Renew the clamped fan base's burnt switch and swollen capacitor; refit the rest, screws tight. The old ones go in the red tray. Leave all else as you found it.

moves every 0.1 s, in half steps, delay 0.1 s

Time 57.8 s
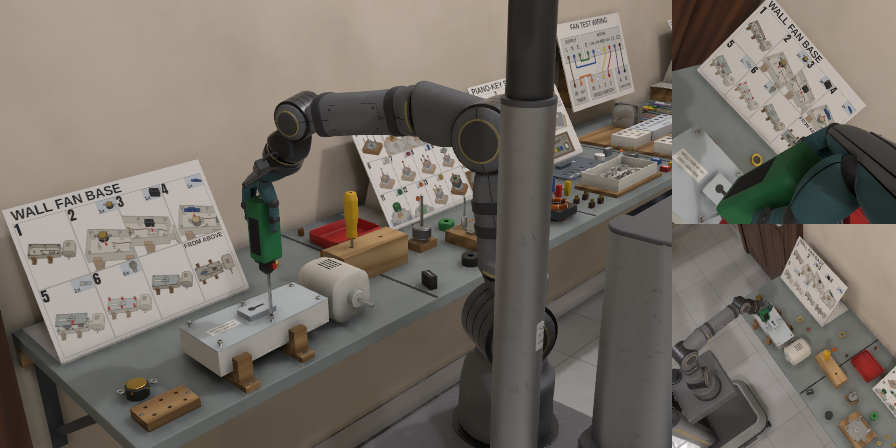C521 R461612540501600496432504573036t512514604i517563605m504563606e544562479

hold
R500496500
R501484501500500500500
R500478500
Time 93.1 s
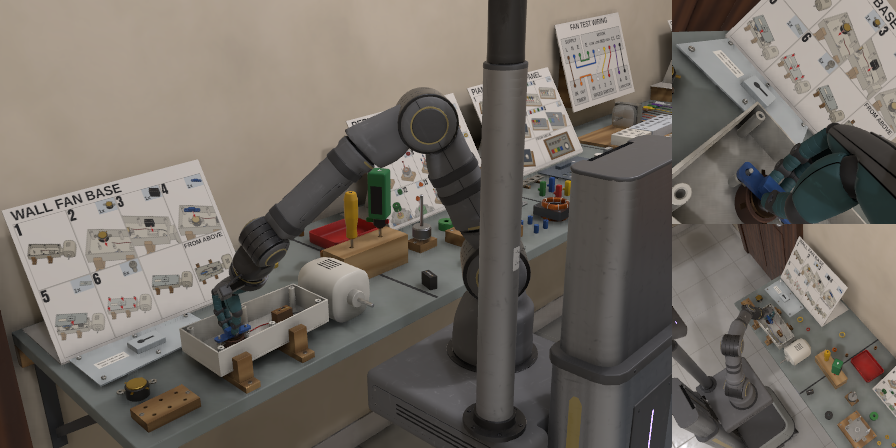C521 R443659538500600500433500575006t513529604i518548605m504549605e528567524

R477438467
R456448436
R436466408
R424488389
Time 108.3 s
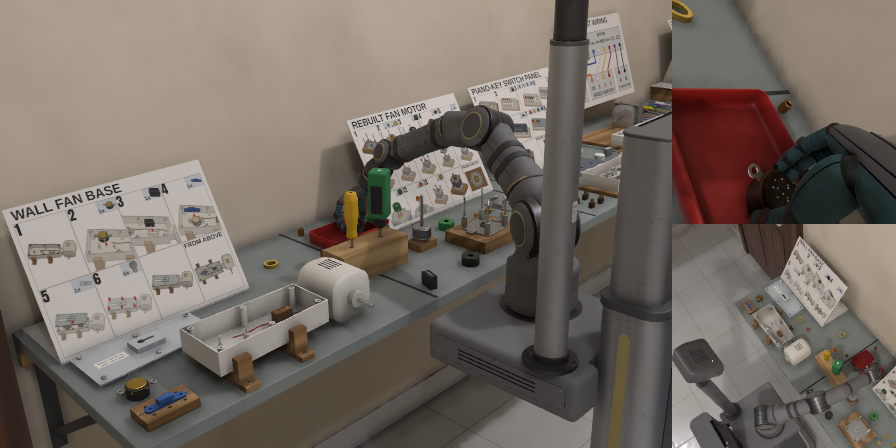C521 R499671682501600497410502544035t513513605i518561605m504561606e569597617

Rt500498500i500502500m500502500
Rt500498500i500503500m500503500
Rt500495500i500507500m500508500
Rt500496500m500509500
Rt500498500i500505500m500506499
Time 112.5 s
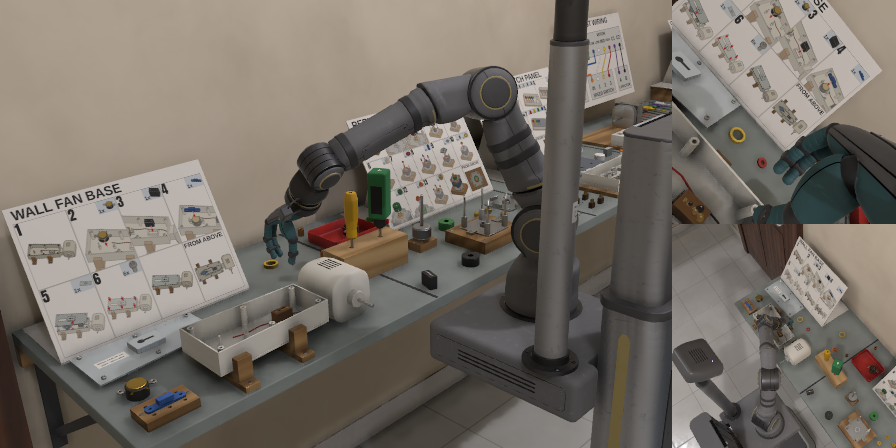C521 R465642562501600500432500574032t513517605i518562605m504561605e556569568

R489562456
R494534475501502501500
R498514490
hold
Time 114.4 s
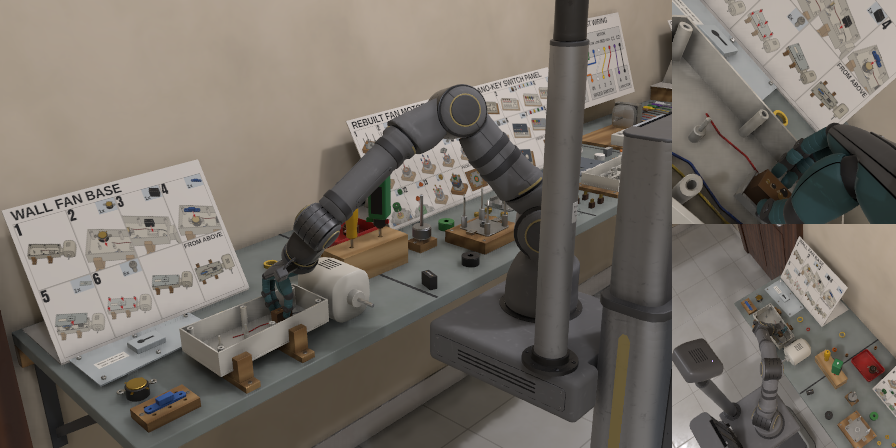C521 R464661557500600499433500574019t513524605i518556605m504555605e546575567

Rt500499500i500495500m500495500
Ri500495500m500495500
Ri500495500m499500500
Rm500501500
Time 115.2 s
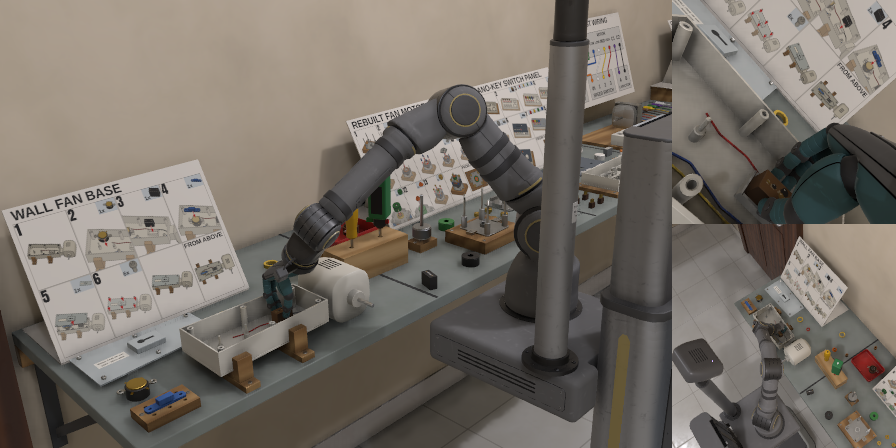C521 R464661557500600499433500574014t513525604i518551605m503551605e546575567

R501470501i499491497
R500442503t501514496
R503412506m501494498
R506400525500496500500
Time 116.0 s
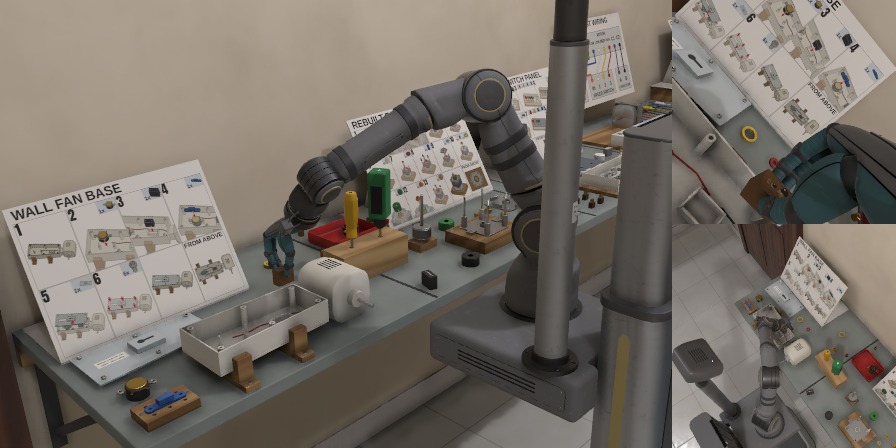C521 R466641568500600499427500568013t513525604i517551605m504551606e560567569

R531450635500470500500
R533460639500470500500
R535472643500470500500
R535480646500470500500
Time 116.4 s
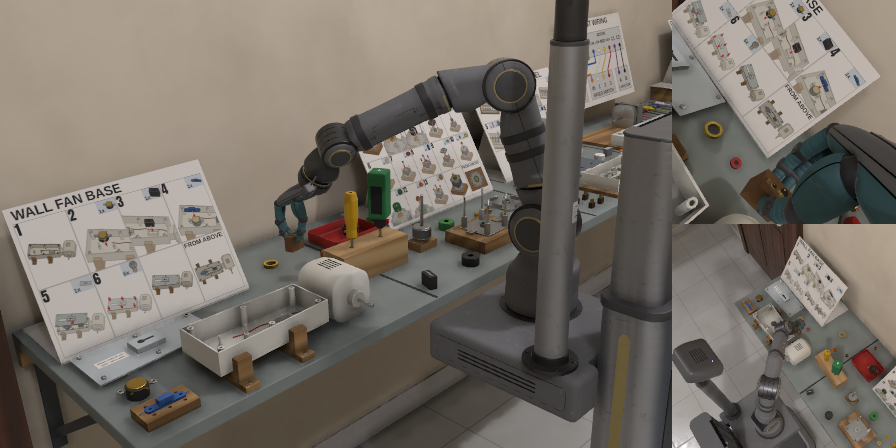C521 R471634589500600499417501556013t513525604i517551605m504551606e569564570

R535490646501468499500
R535494646503468500500e515508556
R535498646501468501500e514514572
R535498646501468501500
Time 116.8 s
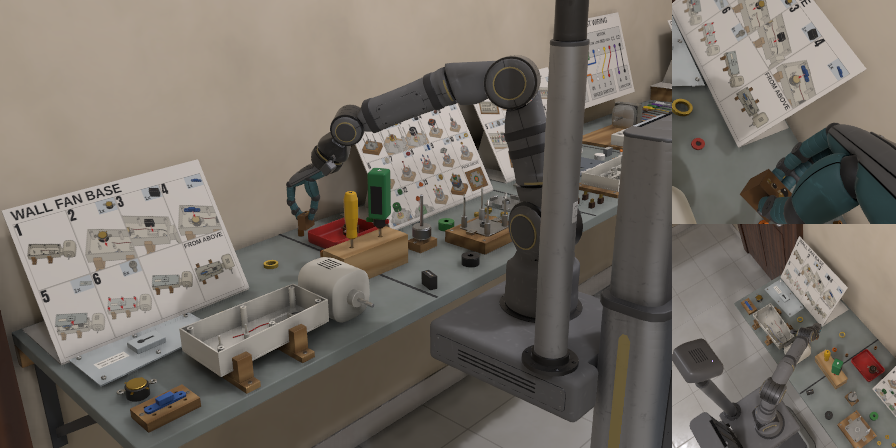C521 R476633611501600499409501541013t513525604i517551605m504551606e572565577

R535498646500468500500
R535498646500468500500
R536500645500468500500
R536500645501468501500
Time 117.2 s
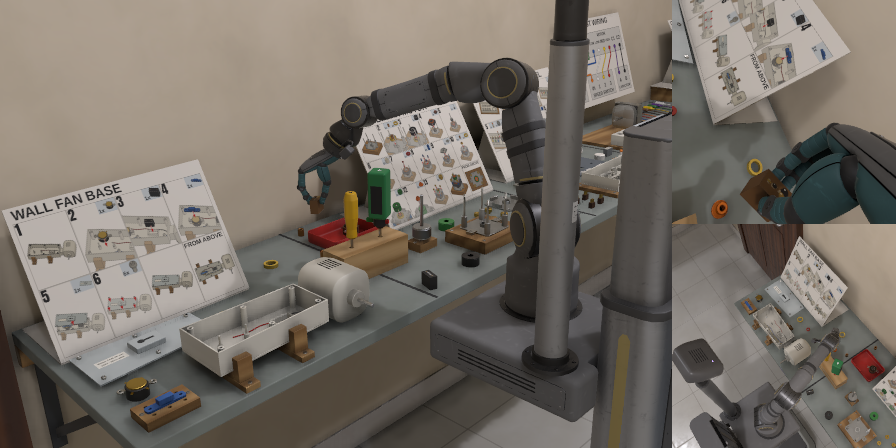C521 R481633633501600499403501525013t513525604i517551605m504551606e574570592

R536500645501468501500
R533502645501468501500
R535508643500466500500
R533532631500468500500
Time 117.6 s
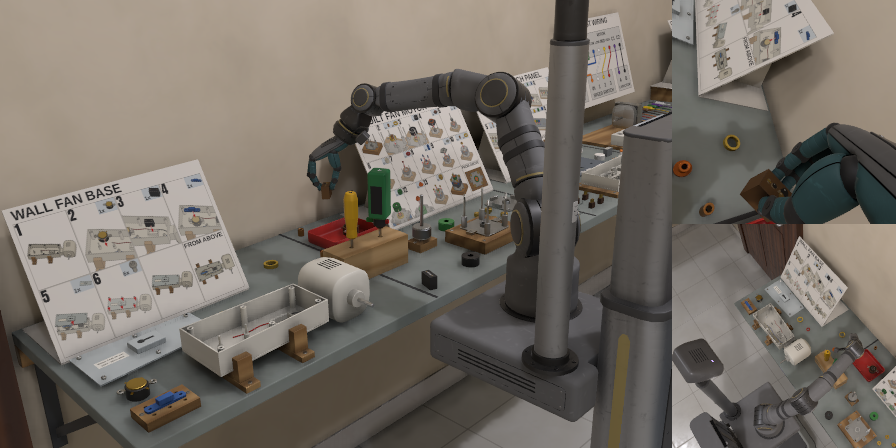C521 R486633656500600499400501508013t513525604i517551605m504551606e573582607

R528566610500476500500
R520596577
R511612544
R505606518
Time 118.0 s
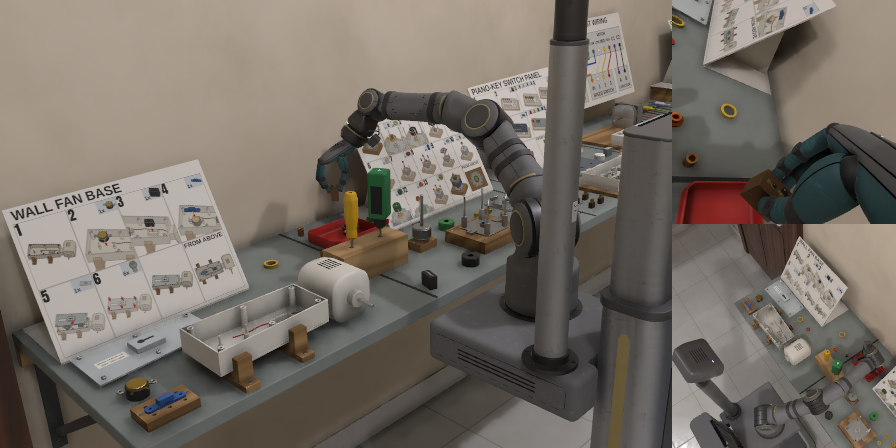C521 R490645670501600499400501497013t513525604i517551605m504551606e569596617

R503590506
R501564501
R501538501
hold
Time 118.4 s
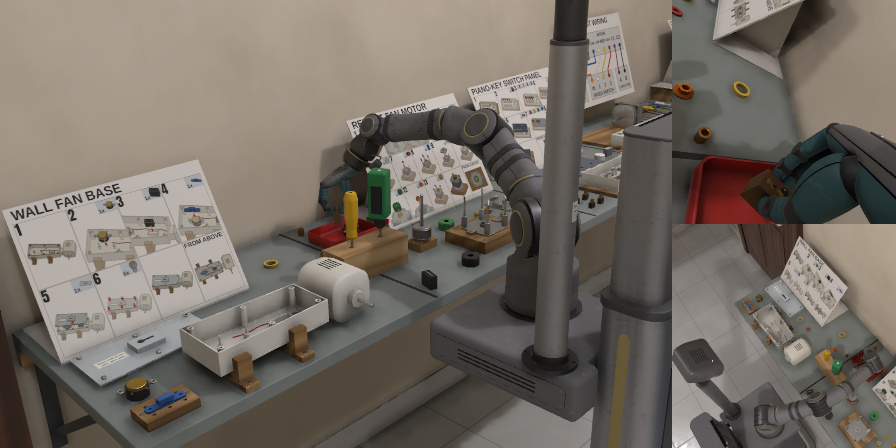C521 R490657671501600499400501497013t513525604i517551605m504551606e570600619

hold
R501500499500498500500
hold
hold
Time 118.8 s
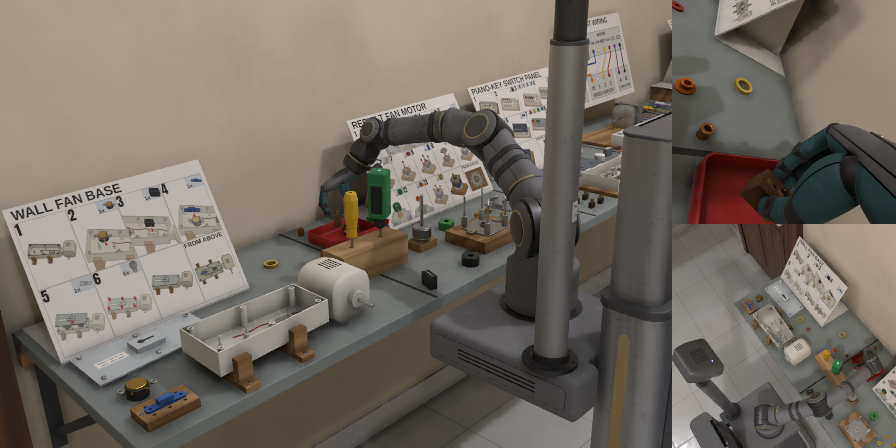C521 R490658671501600499400501497013t513525604i517551605m504551606e570600619

R500498500t501513497m500493497
R499500501
R496512502
R494526503
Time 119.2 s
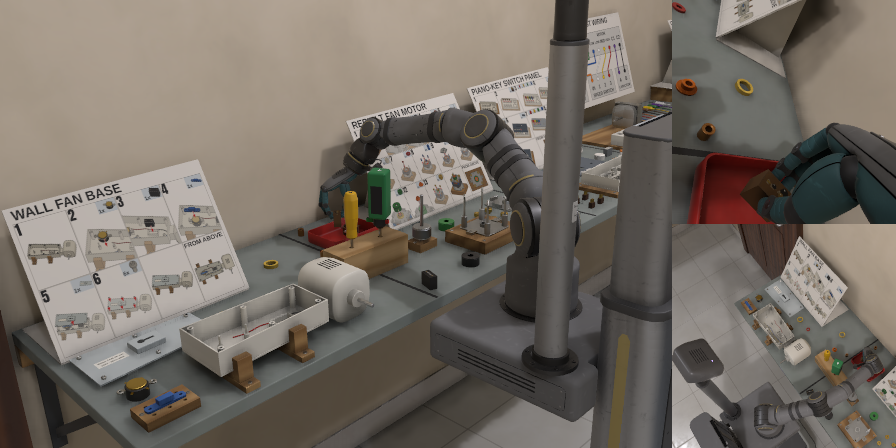C521 R490658671501600499400501497013t513524605i517550605m503550605e569601619

R494540503
R497548503
R499548501
R500544500
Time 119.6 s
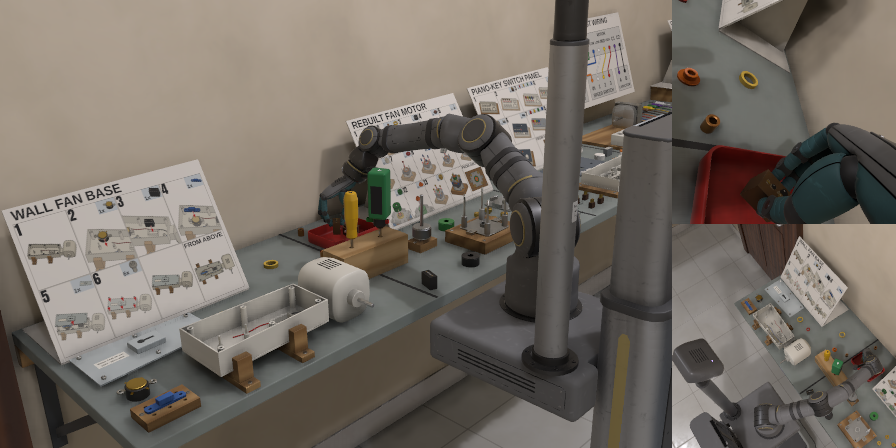C521 R489665671501600499400501497013t513524605i517550605m503550605e569604620

R500532500
R500520500t500511497i500494498m500496498
R500510500t500504499i500498499m500499499
Rt500499500i500501500m500501500
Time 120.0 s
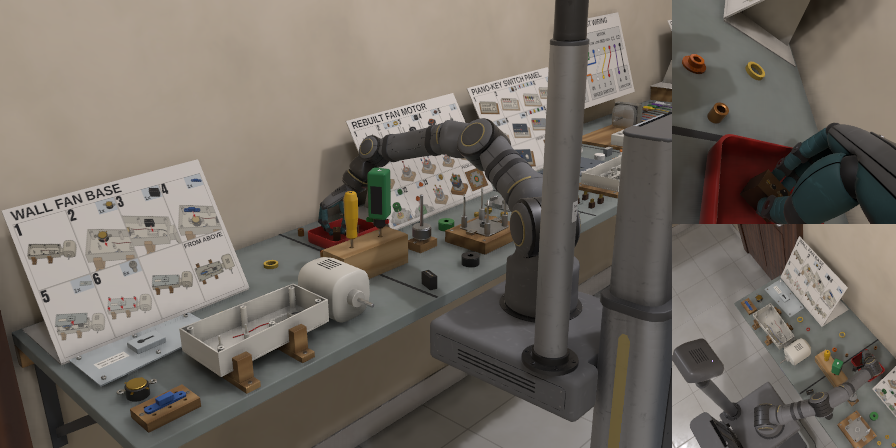C521 R489669671501600499400501497014t513524605i517551605m503551605e569605621

Rt500499500i500501500m500501500
R501502499t500498500i500502500m500502500
Rt500498500i500502500m500502500
Rt500495500i500506500m500506500
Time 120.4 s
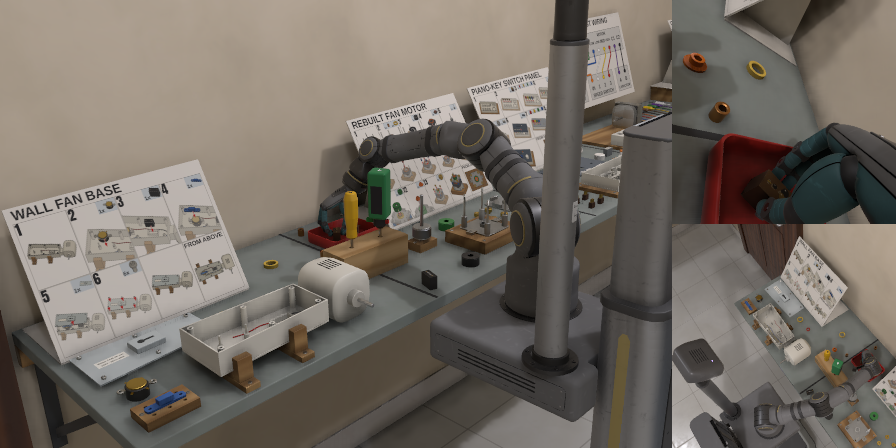C521 R489669671501600499400501497018t513522605i517553605m503553605e569605621

Rt500496500i500506500m500506500
Rt500498500
Rt500500499
R500488500t500501499
R500470500
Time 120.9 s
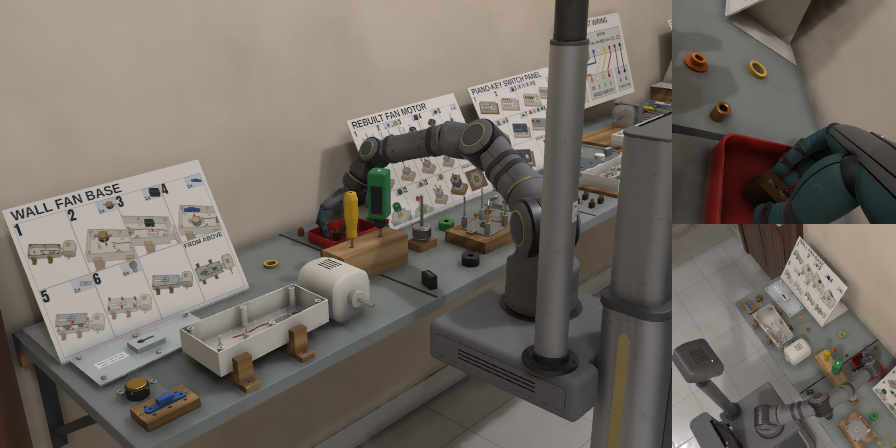C521 R489669671501600499400501497027t513519605i517559605m503558605e569605621

R507440498t500498500i500503500m500503500
R517414494
R539398485500496500500
R569396472500494500500
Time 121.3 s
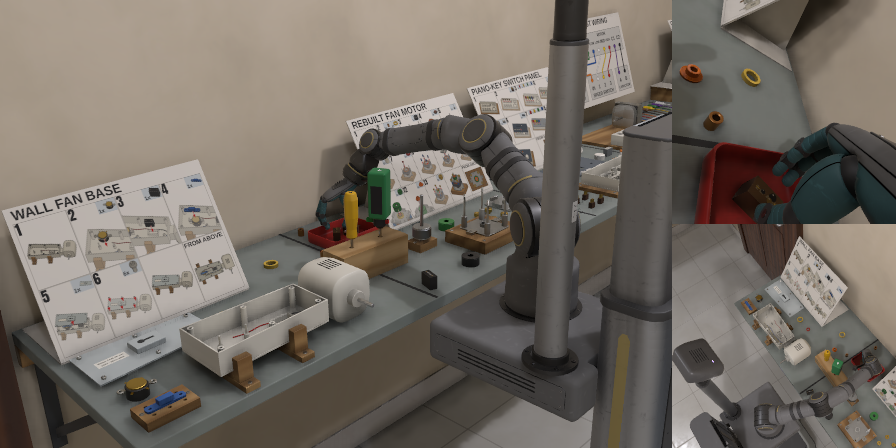C521 R491661671501600500400501497030t513518604i517561605m503561605e571599619

R592400461500492500500t500499500e588418465
R609406455500490500500
R618414455500490500500
R623422457499488499500
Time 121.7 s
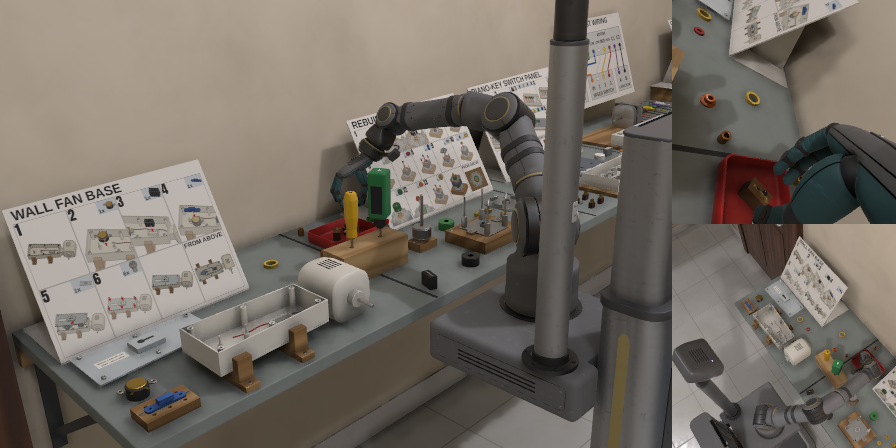C521 R504645665500600500400500493031t513517604i517562605m503561605e585587613

R632436466499486499500
R639450475499482499500
R645468484497480500500
R650482494497478500500
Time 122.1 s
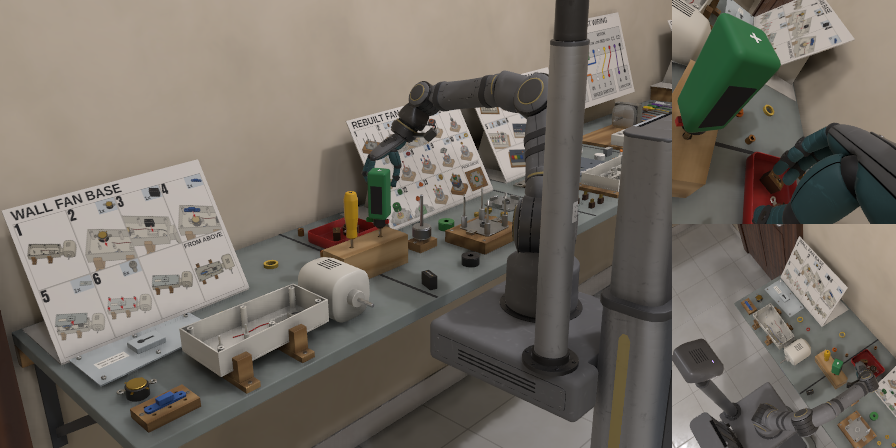C521 R524635660500600501401500485032t513517604i517562605m503561605e598579604

R651492498497478500500
R653498502500476500500
R653500502500478500500
R650500502500478500500
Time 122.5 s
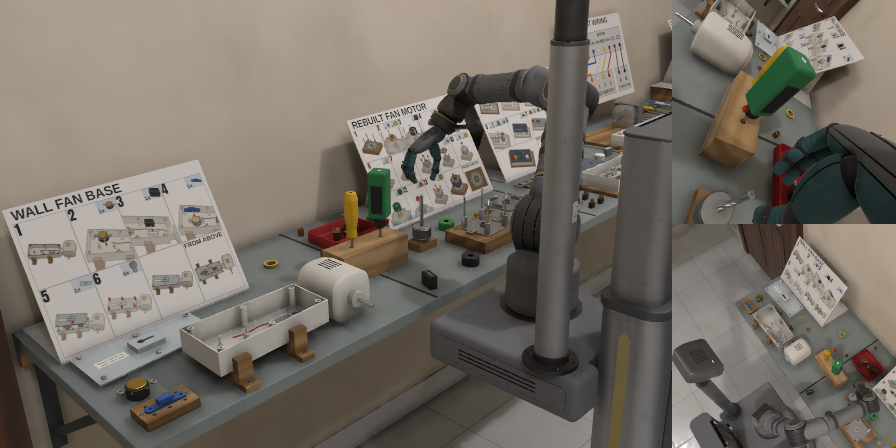C521 R548634660500600500403500474032t513517604i517562605m503561605e608579599

R636500502499480499500
R613500503499482499500
R581502502
hold
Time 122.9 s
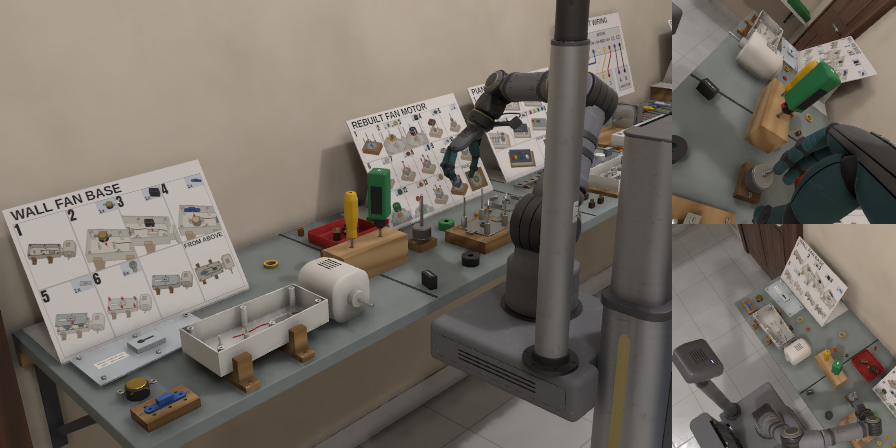C521 R568633660500600500407500464032t513517604i517562605m503561605e614581597

hold
R506500500500498500500
hold
hold
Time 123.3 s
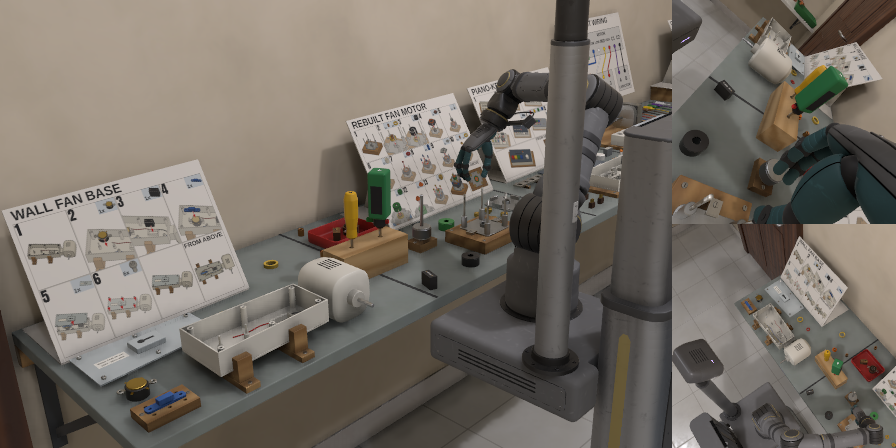C521 R572634660500600500407500462032t513517604i517562605m503561605e614581597

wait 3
R499500501
hold
hold
B499503500
B497511500
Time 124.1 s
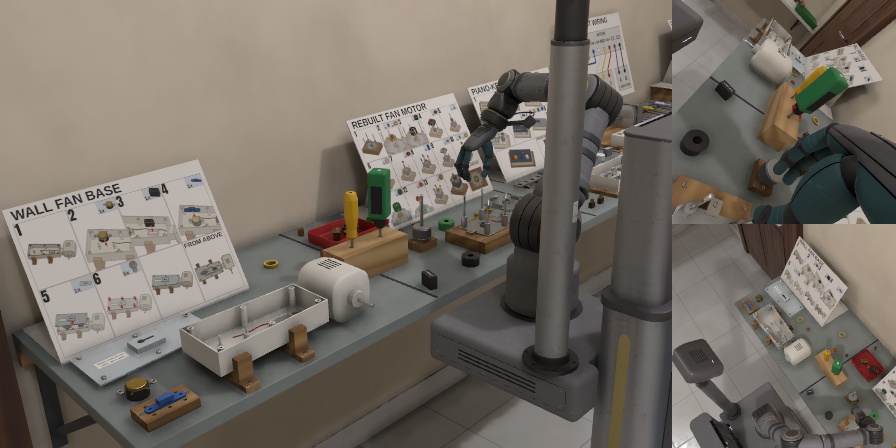C521 R572634660500600500408500462032t513517604i517562605m503561605e614581597

B493524500
B489537500
R496498496 B485548500
B482557501
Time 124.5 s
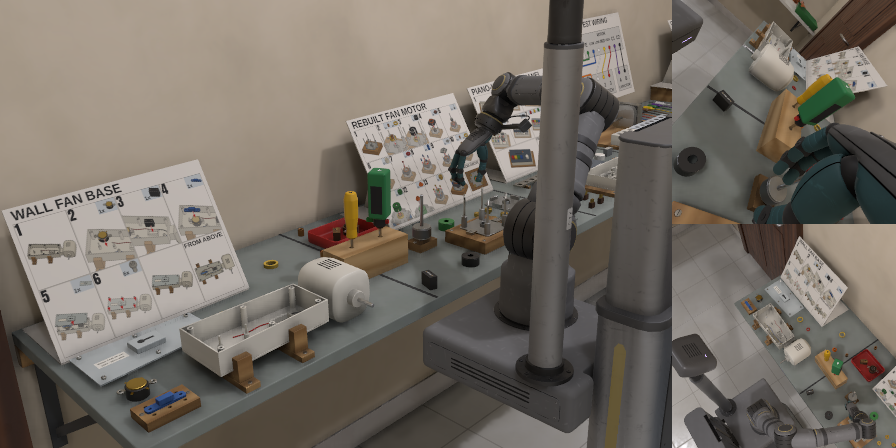C521 R565634648500600500408500462032t513517604i517562605m503561605e607581586

B481563501
B480566501
B480565500
B481562500
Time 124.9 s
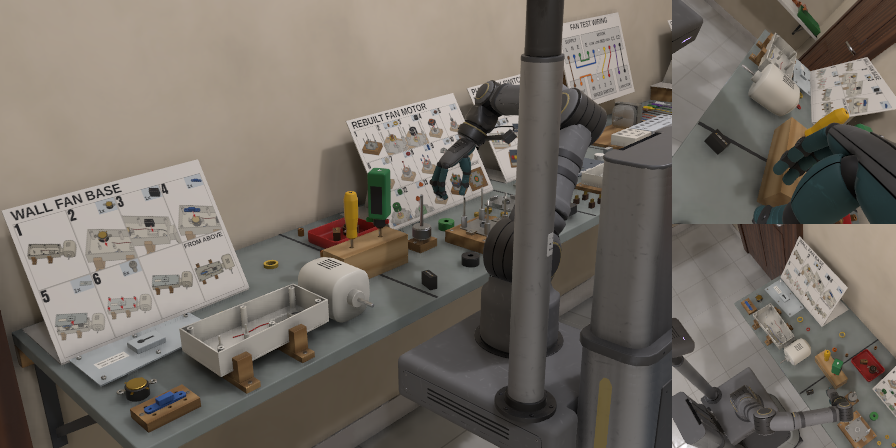C521 R551634625500600500408500462032t513517604i517562605m503561605e594581563

B483556500
B486548500
B489537500
B493524500
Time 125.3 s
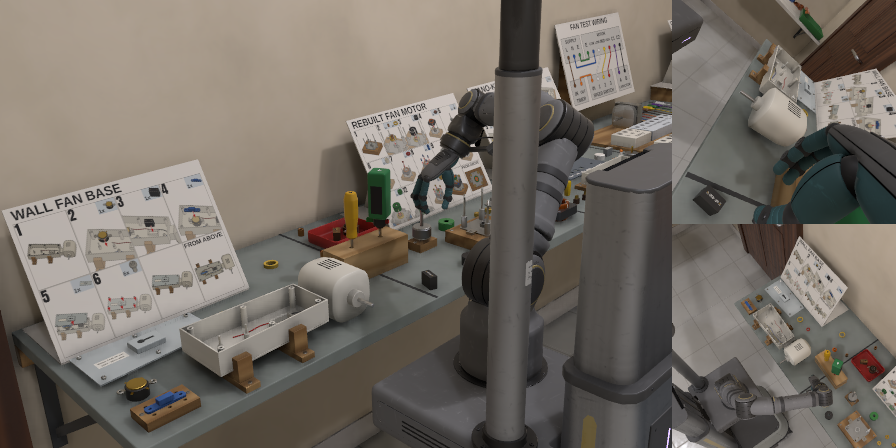C521 R540634607500600500408500462032t513517604i517562605m503561605e583581545

hold
hold
hold
hold
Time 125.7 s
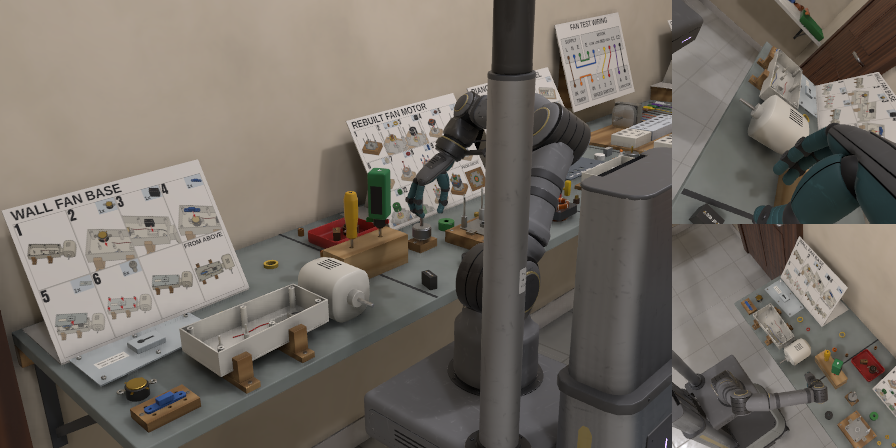C521 R539634605500600500408500462032t513517604i517562605m503561605e582581543

hold
hold
hold
R500522500
R497546500
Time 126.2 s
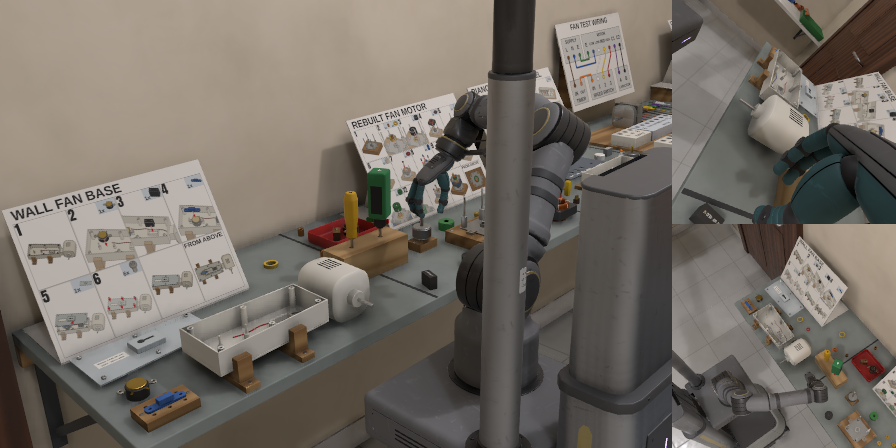C521 R539634605500600500408500462032t513517604i517562605m503561605e582581543

R497578500
R497598500
R497612500
R499616499
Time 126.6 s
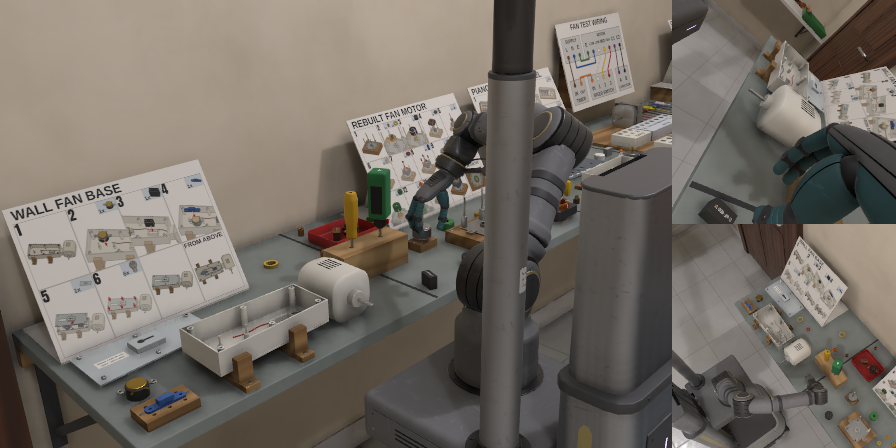C521 R539648605500600500408500462032t513517604i517562605m503561605e584585545

R496608499
R499596499
R499578499
R500564500t500503500i500497500m500497500
